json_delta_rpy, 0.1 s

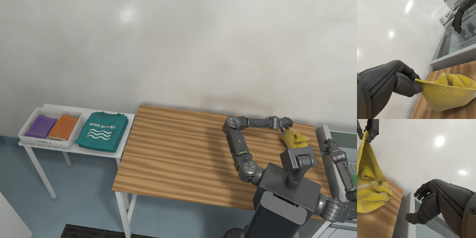R 625 -139 194, 43 12 -90, 86 24 44, 44, tips 12 11 104, 17 68 106, 3 68 105, -10 68 102, -23 70 92. L 647 114 211, 37 -20 -90, -80 42 -43, 1, tips 12 -32 105, 18 -48 106, 3 -43 105, -11 -40 103, -23 -42 92. Base. Camera -897 118 1651, 61 33 -72, 50 -86 3

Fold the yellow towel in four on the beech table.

{"left": {"position": {"x": -6.8, "y": 1.2, "z": 10.0}, "rotation": {"roll": 0.4, "pitch": 0.9, "yaw": 0.3}, "grip": 0.00}}
